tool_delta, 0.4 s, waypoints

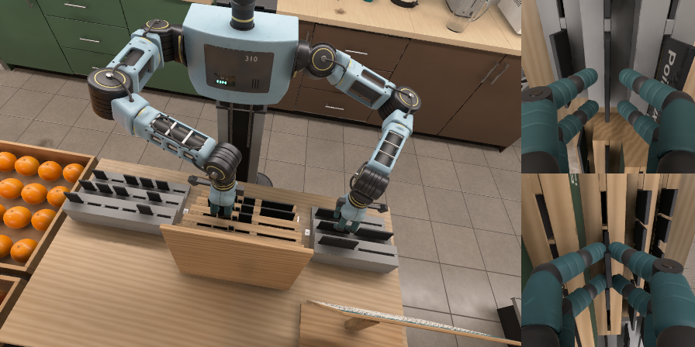R -37 744 399, 0 100 3, 16 -3 99, 0, tips 19 -9 130, 19 8 131, -19 9 130, -19 -7 130. L 331 809 399, 0 100 0, -15 0 -99, 19, tips 19 18 131, 19 -18 131, -19 -18 131, -19 18 131. Base. Camera 1754, 7 82 57, 100 -9 0

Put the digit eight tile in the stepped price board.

R500498512500500500499t500510496i500482491m500483492r500517491 L500500500500500500501t500501500i500500500m500500500r500500500 B500500500
